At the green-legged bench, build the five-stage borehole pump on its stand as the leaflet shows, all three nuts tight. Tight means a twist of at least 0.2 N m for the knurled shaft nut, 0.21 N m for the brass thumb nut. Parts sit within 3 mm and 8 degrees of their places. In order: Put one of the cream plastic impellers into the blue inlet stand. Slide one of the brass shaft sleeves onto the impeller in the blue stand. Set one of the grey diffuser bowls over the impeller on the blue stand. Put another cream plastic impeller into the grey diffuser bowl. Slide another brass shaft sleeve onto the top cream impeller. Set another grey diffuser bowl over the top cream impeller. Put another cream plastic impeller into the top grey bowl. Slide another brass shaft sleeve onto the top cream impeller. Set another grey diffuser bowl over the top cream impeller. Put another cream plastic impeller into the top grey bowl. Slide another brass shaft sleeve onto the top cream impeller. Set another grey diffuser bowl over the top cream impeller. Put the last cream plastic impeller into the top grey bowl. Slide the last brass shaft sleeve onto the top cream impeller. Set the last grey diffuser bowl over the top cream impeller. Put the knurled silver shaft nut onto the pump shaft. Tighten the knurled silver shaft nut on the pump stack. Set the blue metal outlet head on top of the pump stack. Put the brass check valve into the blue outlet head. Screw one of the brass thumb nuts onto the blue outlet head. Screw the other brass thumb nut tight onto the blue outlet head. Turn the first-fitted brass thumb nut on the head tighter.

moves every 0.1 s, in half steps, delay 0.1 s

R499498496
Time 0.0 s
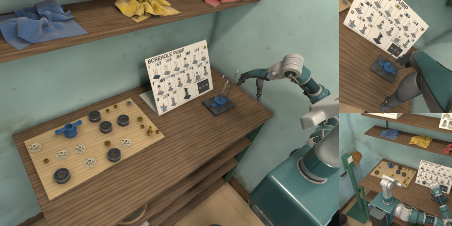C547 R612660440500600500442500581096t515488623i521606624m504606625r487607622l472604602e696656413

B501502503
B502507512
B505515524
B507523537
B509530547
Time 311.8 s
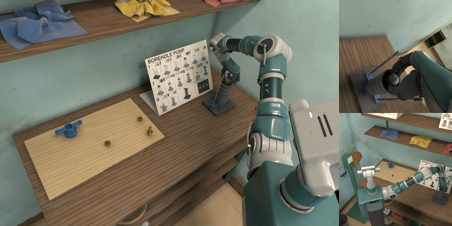C547 R601678478500600500598500481023t513528624i524565625m507566625r490540563l479539557e603596413

R500498497500472500500
R500500500
Rt502500501i500502501m500499501r500500503l500500503
Rt503501500m500501500
Rt503513497i499496499m499495498r500500501l500500501
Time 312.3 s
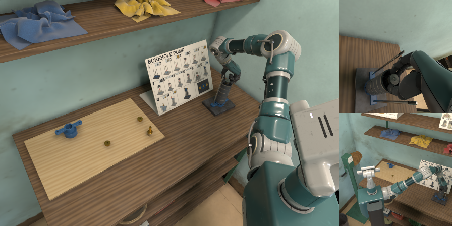C547 R601678478500600500600500502023t513527625i524566625m507566625r490540565l479539558e606590409

Rt503522493i499490497m499491496r500500497l501500497
R502498496500508500500t502517495i499493498m499493498l501500497
R503498498500546500500t503519494i499493498m500492497r500500497
R505498496500586500500t503522492i498491497m500490496r500500497l501500498
R505500496500610500500t504525490i498489496m500488495l501500498
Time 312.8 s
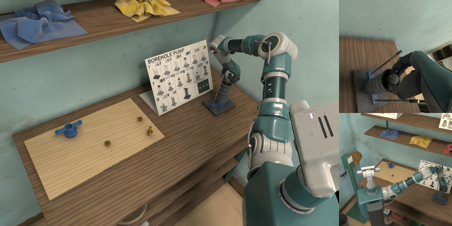C547 R600678478500600500598500482019t514530624i524565625m506565625r490540562l479539556e605592411

R504500495500608500500t505528488i498488496m499487494r500500497l500500498
R505500494500572500500t506531486i498486495m499485493r500500497l500500498
R504498492500532503500t507532486m499484493l500500498
R504498492501510502500r500501498l500501498
Rt506525491i499489497m500488496
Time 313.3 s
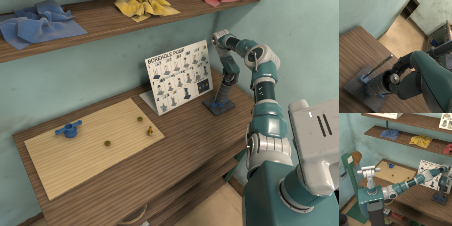C547 R600678479500600500570500428018t513531624i523564624m505564624r491540558l479539553e600608418

R504498492500502500500t501509498i500496499m500496499r500500501l500500501
Rt499500500i500501500m500501500
Rt499499500i499502500m500502500
Rt499499499i499503500m500503500
hold
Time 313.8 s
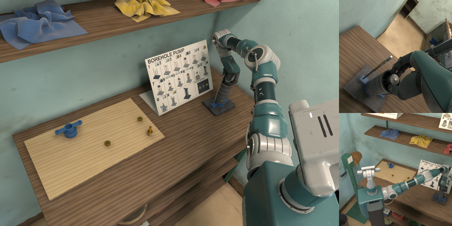C547 R601678478500600500569500427023t512528624i523565624m505566624r491540559l479539554e601609418

Rt500501499i500501500m500501500
Ri500498500m500499500
hold
Rt500502500
hold
R501498494500492500500t500503500
R499498496502454499500t500503499
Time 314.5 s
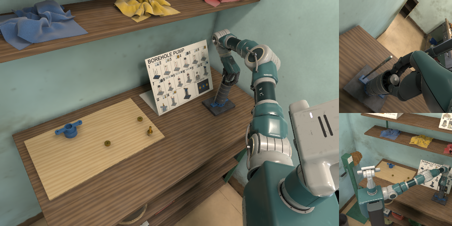C547 R601678478500600500569500427023t512527624i523565624m505566625r491540559l479539554e601609418

R499498496502412499500
R501494494502388499500
R501494494500390500500
R501496494500428500500
R500500497500470500500
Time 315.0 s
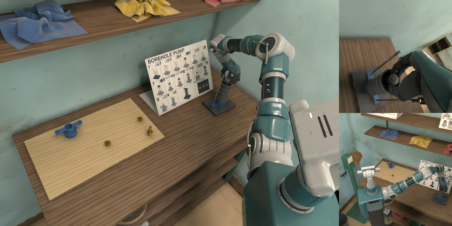C547 R601678478500600500598500480023t512528623i523565625m505566625r491540559l479539554e604592411

hold
Rt503499501i501502501m501499501r499500507l500500506
Rt504498502m501497501
R502498496t503498501m501496500
Rt501504499i500497499m500498499
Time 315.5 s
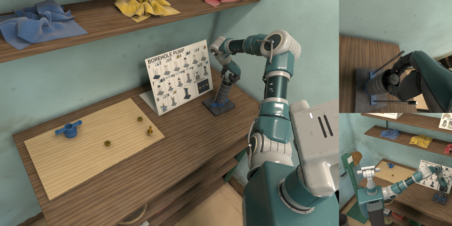C547 R601678478500600500600500502024t514527624i524567625m506566626r490539564l479539558e605590409

Rt501514496i499493498m500495497r500501498l501500498
Rt502517496i499492498m500494497r500500497
R500498497500508500500i499493498m500493497
R503498498500546500500t502518495i499492498m500491497r500500497l501500497
R503498498500586500500t502521493i498490497m499489496r500500497
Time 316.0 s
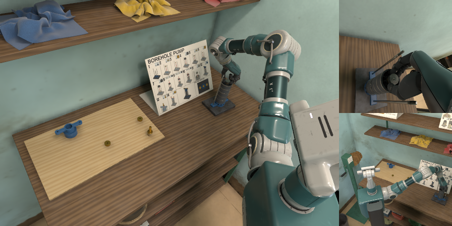C547 R601678478500600500600500500019t515530624i524564625m506564625r490540563l479539557e605590410

R503500498500610500500t503523492i498490497m499488495
R504500495500608500500t506526490i498489496m499486494r500501497l500500498
R504500492500572503500t507529488i498487495m500484493l500500498
R504500492501530502500t508532486i498486495m500483492r500501497l500500498
R503498493500508500500t509532486m499483492l500501498
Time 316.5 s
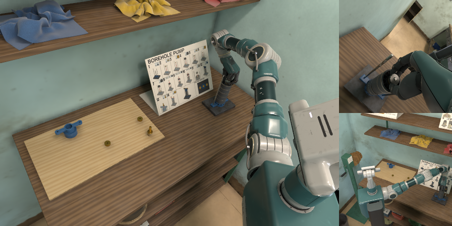C547 R601678479500600500571500430017t511530624i524562624m506564625r490540559l479540554e600608418

R503498493t507525491i498490497m499487495
R503500493500502500500t502509498i499497499m499495499r500500501l500500501
Rt500499500i500501500m501500500
Rt500499500i500501500m500501500
Rt500499500i500502500m500502500
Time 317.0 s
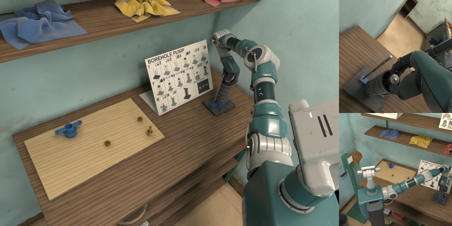C547 R601678478500600500568500427019t511529624i525562624m506564625r490541559l478540553e600609418

Rt501499500i500503500m500503500
hold
hold
Ri499499500
hold
Ri500499500
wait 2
R501498494500462500500
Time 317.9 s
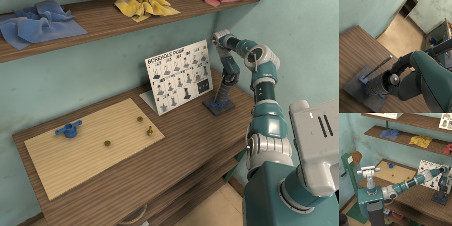C547 R601678478500600500568500427024t511527624i524564624m507568625r490541559l478540554e600609418

R499496496500426500500
R499494496502408499500
R501496494502412499500
R502498496500442500500
hold
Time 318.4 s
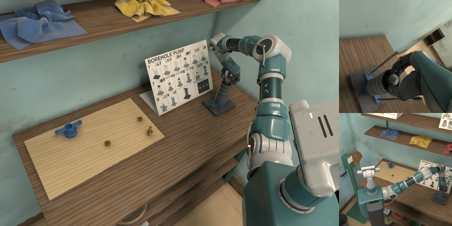C547 R601678478500600500597500475024t512527624i525565624m507568625r490541559l478540554e603595413

R500500500
Rt503500500i499500501m500497500r500500507l501499506
Ri499498501m500495500
Rt503500500i499497501r500500506
Ri500495500
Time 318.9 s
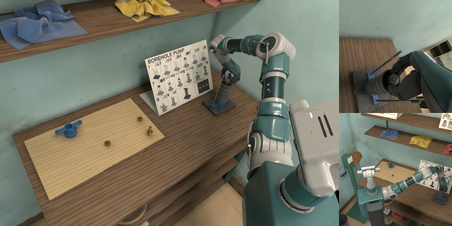C547 R601678478500600500599500484024t514526624i524565625m507566625r490540564l479539558e604593412

Rt501506499i500497499m499497499
Rt502520494i499491496m499491496r500500498l500501498
Rt504532488i497485494m499485493r500500497l500500497
Rt504534486i497483493m499484492l501500497
R502498496500506500500t503526490i497486495m499487494r500500497l501500497
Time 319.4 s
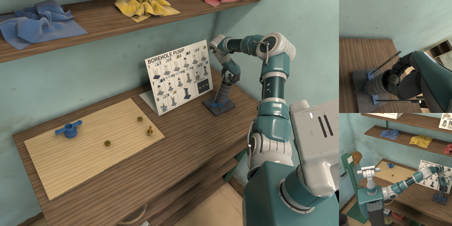C547 R601678478500600500599500484018t514529623i524562625m506563625r490540564l479539557e604593412

R502498496501534502500t503523492i498488496m500488495r500500497
R502498496501568502500l500500498
R502498496500586500500t504526490i498486495m500487494r500500497l500500498
R503500493498584501500t507530488i497485494m499484492l500500498
R503500493498556501500t509533486i497484493m498482491r500501497l500501498
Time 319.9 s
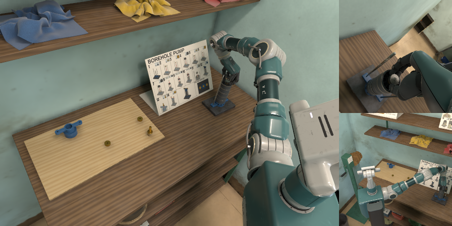C547 R601678479500600500581500442017t511530623i524561625m507564625r490540560l479539554e601602416

R503498493500526500500i497484494l500501498
hold
R501498492500504500500t508525491i497489496m500486494
Rt503509498i498496499m501495499
Rt500499500i499500500m501501500r500500501l500500501
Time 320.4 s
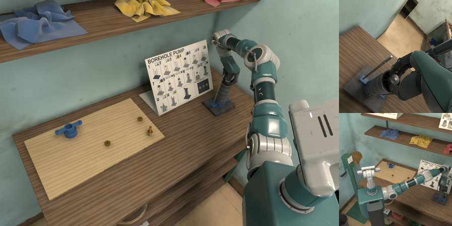C547 R601678478500600500568500427017t511530623i525560625m504563625r491541557l479540552e600609418

Rt500499500i500501500m501502500
Rt500499500i500502500m500502500
Rt500499500i500502500m500503500
Rt501498500i500503500
Rt501498499i500502499m500501500
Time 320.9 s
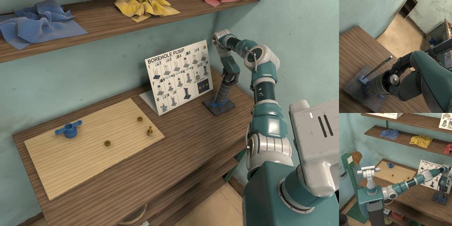C547 R601678478500600500568500427023t510526624i525563625m505567625r491541558l478540553e600609418

hold
Rt502500500i500502500r500500502l500500502
Rt503500501i499503501m501501500
Rt503500501l501499505
Rr500500502
Rl501499503
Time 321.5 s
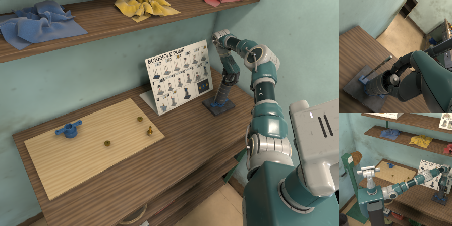C547 R601678478500600500568500427027t513525624i524567625m506568625r491541560l478540555e600609418

R501498494500496500500t501500500r499500502l500500502
R499498496503462500500i500501500r499500502l500500501
R499498496503418500500
R501496494502390499500t501499501r500500502
R499496496499386498500t500498501
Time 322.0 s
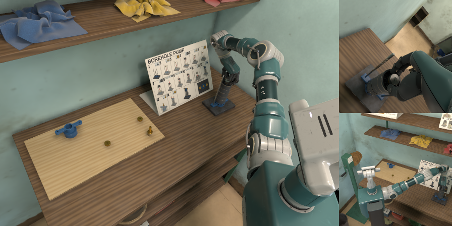C547 R601678478500600501585501448026t515526624i523567625m506568625r490541563l479539559e601601416

R500498497500420500500
R500498497500464500500t500499500r500499501
hold
Rt500502500m500499500r500500501l500500501
Rt500505500i500494500m500496500
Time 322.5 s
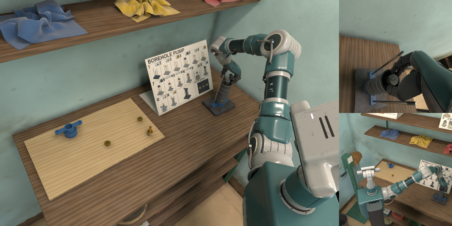C547 R601678478500600500600500502028t515525624i524568625m506568625r490540565l479539559e605590409

Ri500491500
Rt500505500i500496500m500496500
Rm500499500
Rt502517495i499494498m500493498r500500498l500500498
Rt503530488i498486495m499487494r500500497l501500497
Rt504536484i497482493m499484492
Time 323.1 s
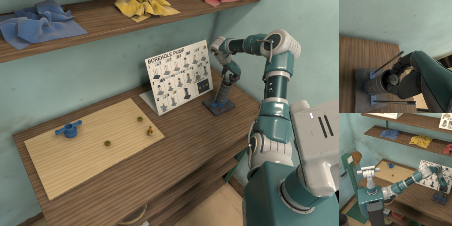C547 R601678478500600500600500502021t515528625i524564625m506565625r490540566l479539560e605589409

R503500498500502500500t503528489i497485495m499487494r500500497l501501497
R503498498500536500500t503523492i498488496m500489496r500500497
R505500496501580502500t503525490i498487495m500489495l500500498
R504500495500608500500t505528488i498486495m500487494r500500497l500500498
R503500493498612501500t508531487m500485493l500500498
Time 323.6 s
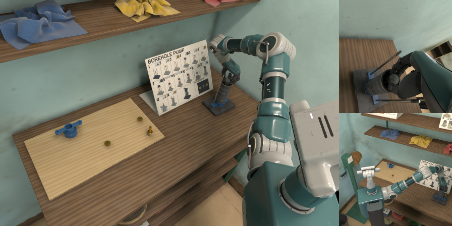C547 R601678478500600501597500476018t511530624i524562625m506564625r490540561l479540555e603595412

R503500490498580501500t512532486i497487495m499483492r500501497l500501498
R503500490501538502500l500501498
R503500490500512500500t515531486r500501498l500501498
Rt514527490i497490496m499485494
R501500492500502500500t506512497i499496499m500494498l500500501
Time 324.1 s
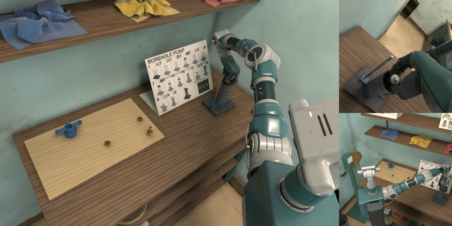C547 R601678479500600500569500428016t507531623i524560624m506565625r490541557l478541552e600608418

R501498492501502502500t499500500i500501500m501500500r500500501
Rt500499500m501501500
Rt500499500i500502500m500502500
R500500493t501499500i500502500m500503500
Rt501498500i500503500m500504500
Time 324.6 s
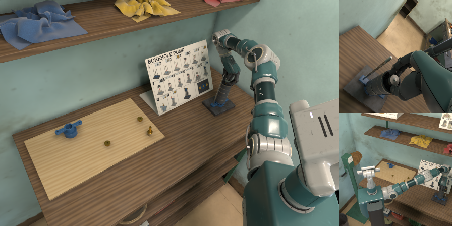C547 R601678478500600500568500427021t506528624i525562625m507566625r490541558l478541553e600608418

Ri500503500m500501500
Ri500502500
hold
Ri500499500
Ri500499500m500499500
hold
R501498494500496500500
R501498494500462500500
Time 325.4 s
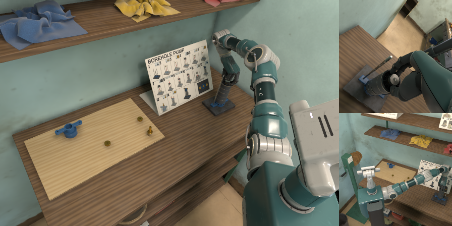C547 R601678478500600500568500427025t507526623i525565625m506567625r490541558l478541553e600608418

R499498496502418499500
R499496496502390499500
R499494496502386499500
R499496496500418500500t500499500
R500498497500464500500t501498500i500501500r500499502l500499501
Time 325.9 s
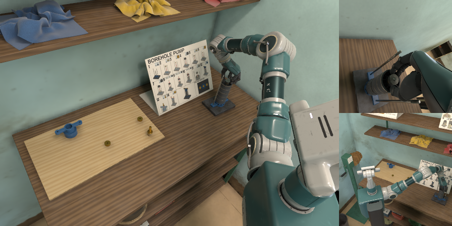C547 R601678478500600500600500494025t507526623i525565625m506567625r490541558l478541553e603592411

hold
Rt508502501i499500501m500499501r500499508l501498507
R499498496500500500500t507505501i499497501m500496501l501499506
R501498494
Rt502505500i500494500m500494500
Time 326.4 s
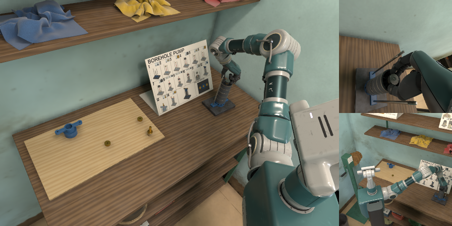C547 R601678478500600500600500502022t514527624i524565626m506565626r490540565l479539559e605589409

Rt501505499i499497499m500497499
Rt502519494i498491497m499492496r500501498l500500498
R500500497500504500500t504532487i497486494m499486492r500500497
R500500497500536500500t505535485i497483494m499484492l501500497
R502498496500580500500t505535484i497482493m500483492r500500497
R504500495500608500500t507535484r500500497l501501497
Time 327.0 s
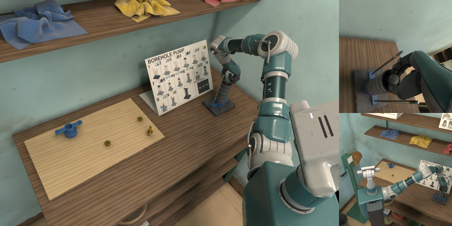C547 R601678478500600500600500493018t512530624i524562625m506563625r490540564l479539557e604591410

R503500493500612500500t510534485r500500497
R505500494501580502500t514531487r500500497l500500498
R503500493500538503500t516529488i497485494r500500497l500500498
R501498492500510503500t519528490i498488496m497484493l500500498
R500498493500504500500t515524493i498490497m498486495
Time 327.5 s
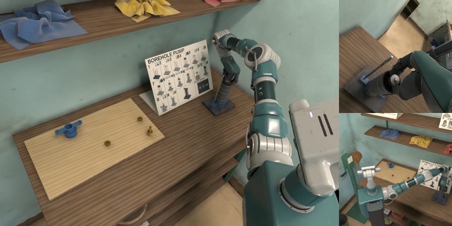C547 R601678478500600500569500428015t504531623i524560625m508564625r491540559l479540553e600607418

Rt508510498i499496499m499494498l501500500
Rt499500500i499500500m501500500r500500501l500500501
Rt499499500i499501500m501501500
Rt500499500i499502500m501502500l500500501
Rt501499499i500502499m501502499
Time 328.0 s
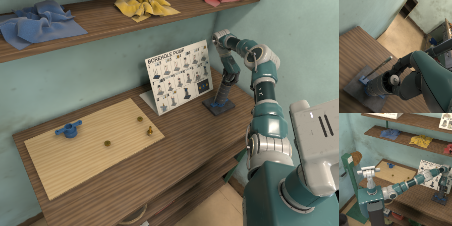C547 R601678478500600500568500427019t503529623i524562625m508565626r491540559l479540553e600608418

Rt501496499i500504499m500504499r500500501
Rt506495501i500506500m499504500r500500503l500500502
Rt508497501m498502500r500500504l500500503
Rt509499502i500502501m499500501r499500504l500500503
Rt508499501m499499500r499501503l500500503
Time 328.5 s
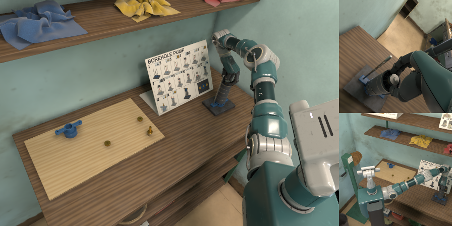C547 R601678478500600500569500427028t509525623i524568625m507569625r491540562l479540556e600608418

Ri500501500r500500502
Rt504499501i500501500r500500502
R503500493500498500500l500500501
R501500494500470500500i500502501
R499498496500436500500l500499501
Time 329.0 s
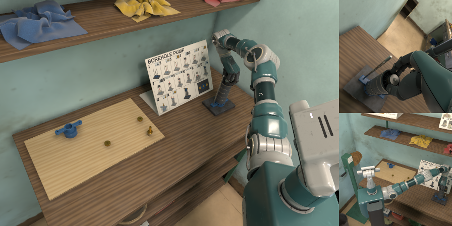C547 R601678478500600500570500428026t516526625i523567625m506568625r490540566l478540559e600608418

R499498496500412500500
R499498496500410500500t499498500
R500498497500436500500t499498500i501502500
Rt498498500
R502500499501494502500
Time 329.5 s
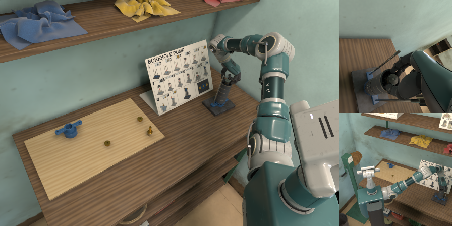C547 R601678478500600500599500484028t517526625i524569626m506568625r490540566l478539560e603593412

Rt499501500i500499500m500499500
Rt500505500i500495500m500496500
hold
Rt500501500i500494500m500495500
Ri500494500m499500500
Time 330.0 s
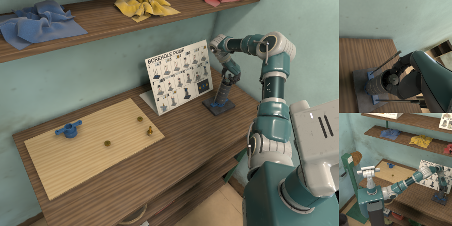C547 R601678478499600500599501485022t515528625i524565626m506565625r490540566l478539560e603592411

Rt500505498i499498499m500498499
Rt501521494i498493497m500493497r500501498l501501498
Rt502529490i498489496m500488495r500500497
R500498497500502500500l501501497
R502498496500528500500t502525491i498488496r500500497
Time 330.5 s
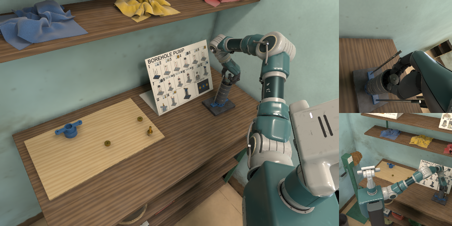C547 R601678478499600500599501485019t516530624i524563625m507564625r490540564l479540558e603592411

R504498495500562500500m499488495r500500497l500500498
R504500495500584500500r500500497l500500498
R503500493500588500500t505527490i498488496m499487495r500500497l500500498
R504498492498564501500t509530488i498487496m499485494l500501498
R503498490498532501500t513533486i497486495m499483493r500501497l500501498
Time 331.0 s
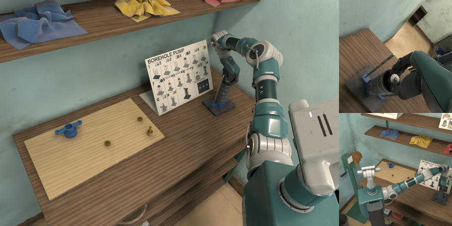C547 R601678479500600501574500433017t507531623i524561625m506565625r490540560l479540554e600604417

R501498492500510500500t516534485m499482492l500501498
Rt515529489i497489496m500485494
R501498492500502500500t507512497i499495499m500494498r500500501l501500500
Rt500499500i501500500m500501500l500500501
Rt500499500i500501500m500501500r500499501
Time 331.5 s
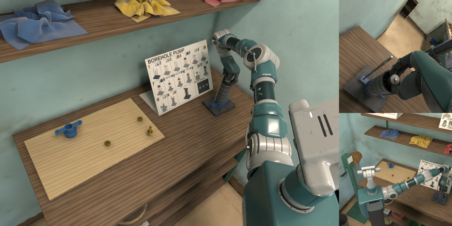C547 R601678479500600500569500427017t506530623i525561625m506565625r490541558l479541552e600608418

Rt500499500i499502500m500502500
Rt501499500i499502500m500503500
Rt501497500i500503500m500504500
Rt501497500m500502500
Rm501500500
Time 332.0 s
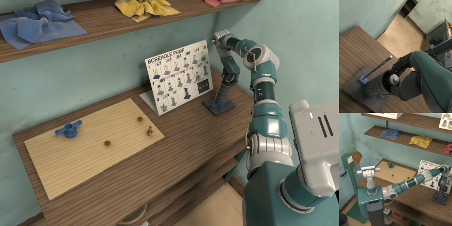C547 R601678478500600500568500427024t506527623i524564625m506568625r490540559l478541553e599609418

Rt500499500m500499500
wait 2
R499498496501454502500
R499498496503406500500
R498496494502382499500t499499500i500501500e526414461
R498496494502390499500t499498500
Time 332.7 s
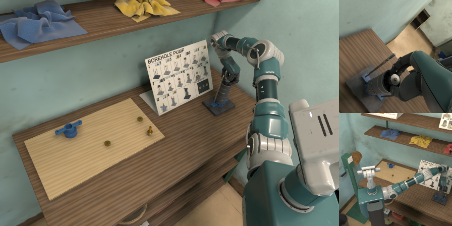C547 R601678479500600500587501451024t507527623i525565625m506567625r490540559l478541553e601600415

R499498496500430500500t500499500r500500501l500499501
R500498497500472500500t501499500i500501500
Rr500500501
Rt509503501i499498500m501498500r500500507l501499506
Rt508505501i499496500m501496500
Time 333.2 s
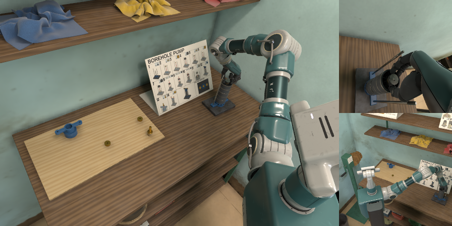C547 R601678478500600500600500502027t507525623i525566625m506567625r490540560l478540554e605590409

R502498496i499496500m501496500
Rt502504500i500501500m500498500
Rt502507498i499497499m500497499
Rt503521493i499491497m499491496r500500497l500500498
Rt503526491i498487496m499488495
Rt503524491r500500497l501500497
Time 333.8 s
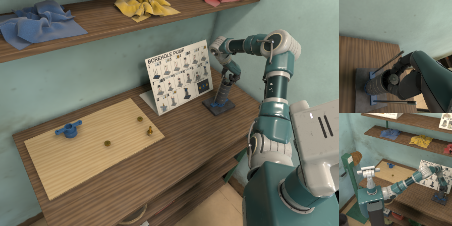C547 R601678478500600500600500502020t514529624i524564625m507564625r490540566l479539559e605590409

R502498496500508500500t504524491i498488496m500488495r500500497l501501497
R502498496500544500500r500500497
R503500498500586500500t504526491i498487496m499487495r500500497l500500498
R504500495498610501500t506529488i497486495m499485493r500500497l500500498
R504500492498608501500t510532486i497485495m498483492l500500498
